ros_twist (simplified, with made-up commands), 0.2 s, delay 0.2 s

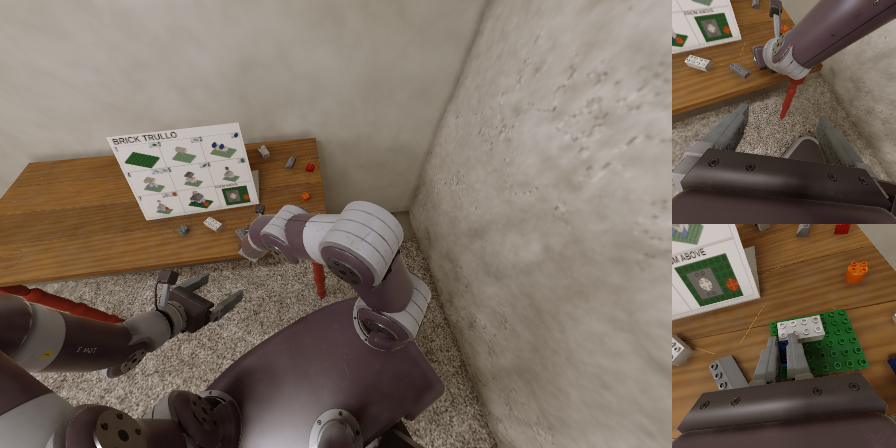R 555 -76 35, 71 -30 -63, -40 -92 -1, 14. L 323 101 187, 43 -61 -66, -82 -58 0, 94. Base. Camera -1 -36 781, 48 -28 -83, -51 -86 0

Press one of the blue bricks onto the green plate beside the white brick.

right_twist: {linear: {x: 0.001, y: 0.002, z: 0.010}, angular: {x: 0.00, y: 0.00, z: 0.00}}
right_gripper: {position: 0.000}
left_twist: {linear: {x: 0.000, y: 0.000, z: 0.000}, angular: {x: 0.00, y: 0.00, z: 0.00}}
left_gripper: {position: 0.094}
cmd_vel: {linear: {x: 0.000, y: 0.000}, angular: {z: 0.00}}
